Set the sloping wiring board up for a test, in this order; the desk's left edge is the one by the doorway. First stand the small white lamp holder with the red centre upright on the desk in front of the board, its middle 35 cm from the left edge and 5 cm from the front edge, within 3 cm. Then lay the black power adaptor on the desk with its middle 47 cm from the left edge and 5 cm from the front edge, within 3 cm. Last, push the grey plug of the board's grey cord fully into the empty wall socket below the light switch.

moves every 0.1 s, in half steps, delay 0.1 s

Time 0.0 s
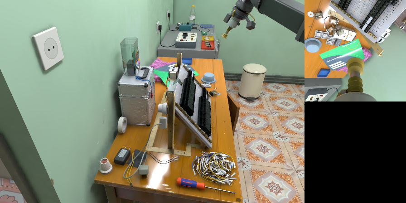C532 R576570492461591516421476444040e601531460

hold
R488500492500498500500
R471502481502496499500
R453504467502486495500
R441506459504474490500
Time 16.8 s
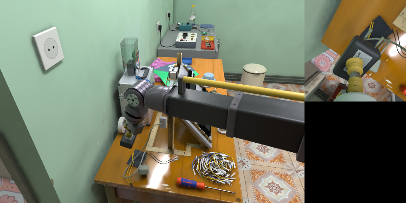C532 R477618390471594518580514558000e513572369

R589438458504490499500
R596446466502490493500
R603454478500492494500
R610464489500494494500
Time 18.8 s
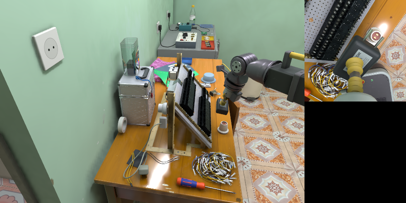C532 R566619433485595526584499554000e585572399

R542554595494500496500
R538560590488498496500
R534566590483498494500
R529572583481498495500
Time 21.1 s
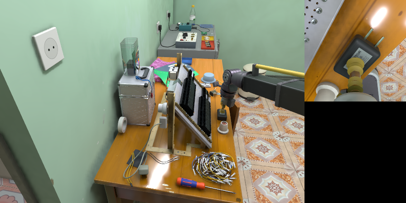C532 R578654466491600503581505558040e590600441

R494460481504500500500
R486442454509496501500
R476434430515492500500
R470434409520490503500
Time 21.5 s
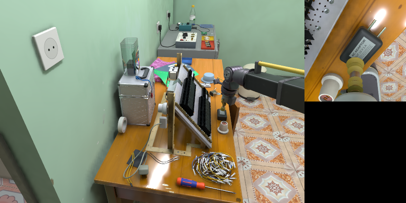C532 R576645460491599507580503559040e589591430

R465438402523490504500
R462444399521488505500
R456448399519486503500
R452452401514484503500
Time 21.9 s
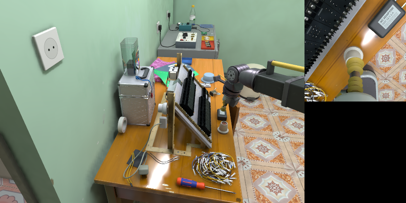C532 R569633440488597521576495565040e585582405

R448454402507482502500
R443456404503482501500
R435458407500480500500
R428464410497478499500
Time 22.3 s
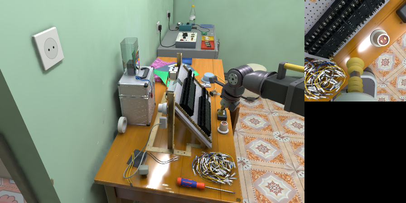C532 R559625423484596525568492573040e580576390

R423468414497476499500
R414472420490476497500
R407478423483474496500
R401488434476472494500
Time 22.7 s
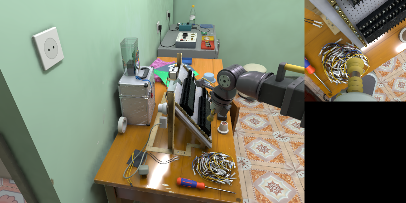C532 R542618403482597518554494584040e565569376

R397498442474472493500
R392510450470474490500
R389520458470476488500
R389534469472478490500
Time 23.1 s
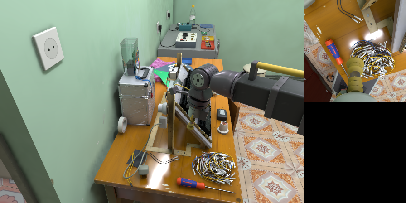C532 R520618392487599497538508592040e542570378

R392544476474480489500
R397556485476482488500
R406564490477484490500
R427558495483488494500
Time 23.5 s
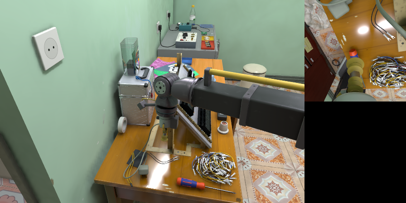C532 R499627387497598478526522594040e518580384

R450544498490494496500
R474524500495496498500
hold
hold
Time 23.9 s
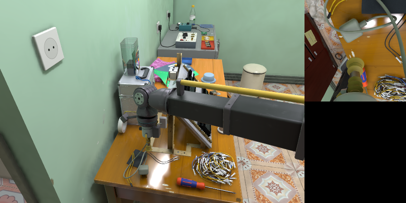C532 R490635387501596471522528593040e510586386

hold
hold
R499520496489502500460
R495540493480502499500
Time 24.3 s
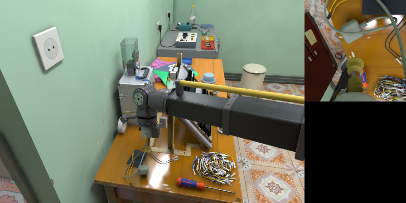C532 R490635387501596471522528593040e510587387

R492552490476502499500
R489550489478502498500
R489544487485500500500
R487534490494500500500
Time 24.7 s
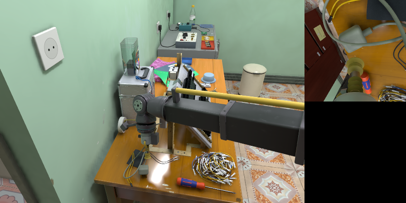C532 R488645385501590456524542588000e507598391

R486524493
R485514495
R488510496
R492508497
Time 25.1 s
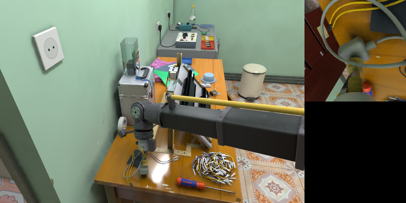C532 R486650384501589455524543587000e505601391

R497508497
R499508496
hold
hold
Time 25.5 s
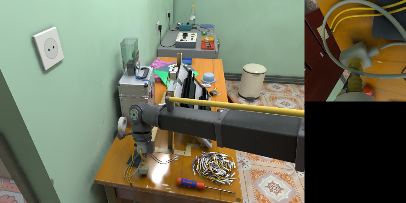C532 R485651383501589455524543587000e504603390

hold
R506484493
R508464488500504500500
R506446483502516506500
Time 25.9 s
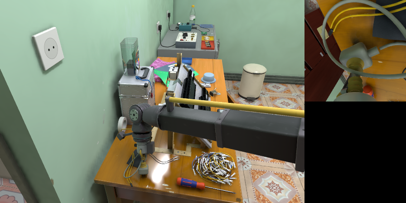C532 R485649382501589455524543587000e505600389

R500436485503526512500
R493430488502534516500
R488428492503536518500
R481428495501536519500
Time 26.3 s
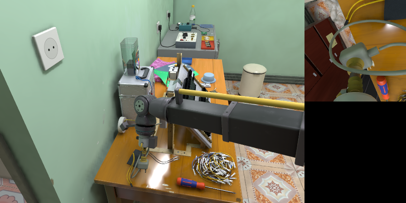C532 R485637379485590458536544582000e513588384

R477430496499536520500
R477430501497536519500
R475430501497536519500
R475428501497536519500
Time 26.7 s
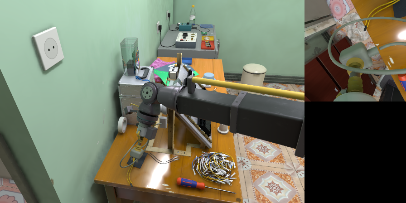C532 R481624379467587463548549573000e517580382

R475430501495534521500
R477430503494534522500
R477430503492534523500
R478428500491534521500
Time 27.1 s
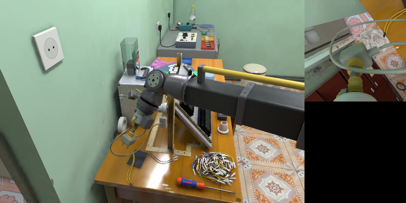C532 R476608379445579472557560556000e523568378

R480430499489532522500
R480428499490532523500
R482430498488530524500
R484428498488530524500
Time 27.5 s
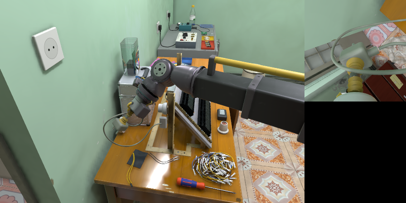C532 R471594379428567481558572538000e527561373

R486430497486528525500
R486430497486528525500
R486428497484528526500
R486426497484526526500
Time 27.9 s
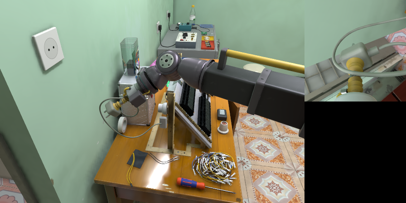C532 R468580379415553491550584520000e530555368

R488428496483524528500
R487428494483524528500
R487428494483524528500
R488428496482522531500
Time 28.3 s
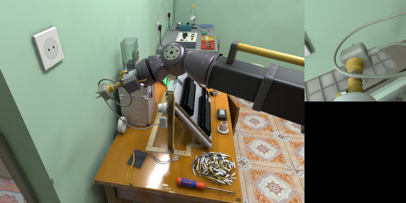C532 R466565378407536502536593502000e532550363

R488426496482522531500
R486428497482520531500
R483430496482518531500
R482438498483514528500
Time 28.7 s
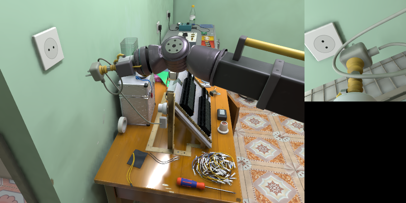C532 R463552377402519511517598487000e532547359

R482446498484512526500
R481460501488510520500
R484474502493508514500
R490488502497504508500
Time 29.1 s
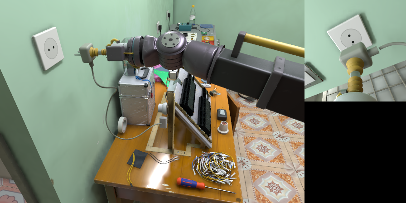C532 R459541377402502520497597476000e528544355

R496496501
hold
hold
hold
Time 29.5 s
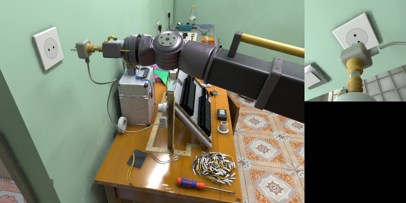C532 R459540377402500521495597475000e527544355

hold
hold
hold
hold
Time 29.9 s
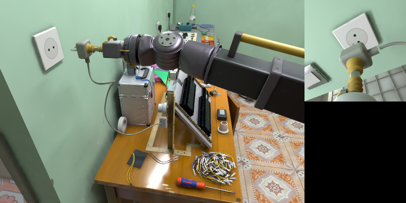C532 R459540377402500521495597475000e527544355

hold
hold
hold
hold
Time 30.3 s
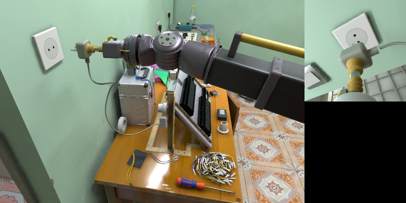C532 R459540377402500521495597475000e527544355

hold
hold
hold
hold
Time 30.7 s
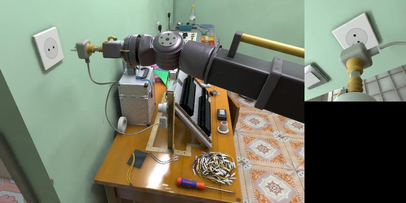C532 R459540377402500521495597475000e527544355

R480498499
R460498501
R443500503498502501500
R444500505
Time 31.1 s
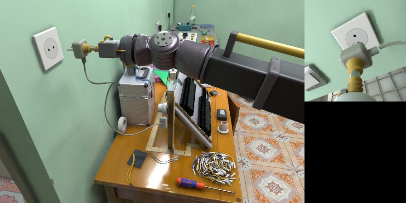C532 R455540377402500521495597475000e524543356

R455498507
R470498506
R478500504
R482500503
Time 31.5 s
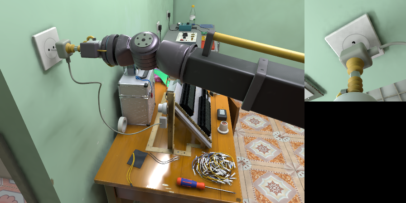C532 R446540378402500521494596474000e515543357

hold
hold
hold
hold
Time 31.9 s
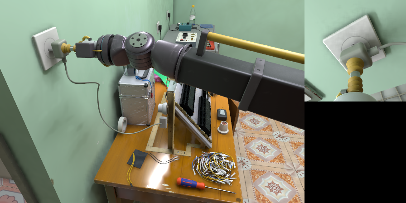C532 R444540379402500521494596474000e513543357

hold
R488500503
R480500504
R470500506
R466500507
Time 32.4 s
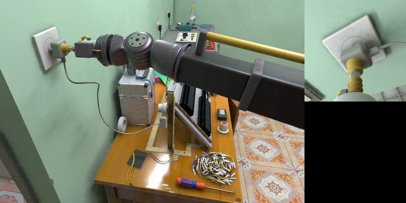C532 R442540379402500521494596474000e510543358

R466500507
R462502508
R462502508
R462502508
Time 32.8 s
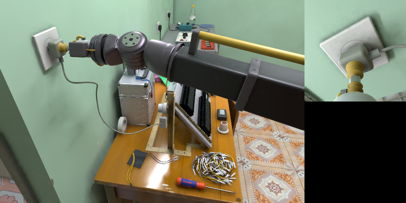C532 R439540380402500521494596474000e508543359

R462502508
hold
R479502506
R488502503
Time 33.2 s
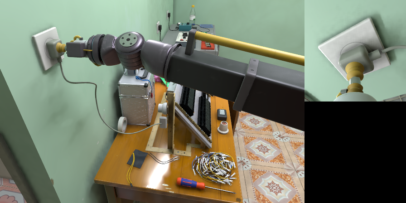C532 R438540380402500521494596474000e507544359

R496502501
R502502499
R504500499
hold
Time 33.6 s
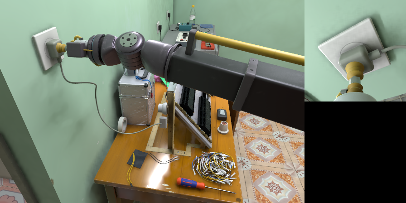C532 R438540380402500521494596474000e508543359

hold
R501500497500500500530
hold
R504500499
